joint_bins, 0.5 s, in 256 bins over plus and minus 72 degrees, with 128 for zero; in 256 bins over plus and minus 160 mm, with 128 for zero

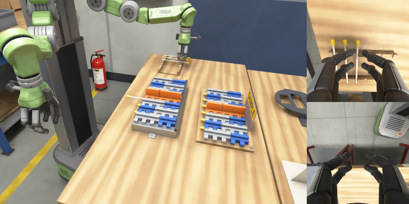R joints 47 -25 76 61 121 146 -29, 343 -474 972, 0 0 -100, -25 97 0, 31, tips 19 -24 147, 18 24 147, -18 23 147, -18 -24 146. L joints 25 -14 74 37 138 121 -142, 472 381 912, 0 0 -100, 25 -97 0, 19, tips 19 17 146, 18 -18 146, -18 -17 147, -18 17 146. Torso joints 787. Base. Camera 877 -775 1434, -37 73 -58, 88 47 3

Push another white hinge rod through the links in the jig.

128 128 128 128 128 128 128 62 128 128 128 128 128 128 128 128 128 128 128 128 128 130 120 129 133 119 131 39 128 128 128 128 128 128 128 128 128 128 128 128 128 128 128 128
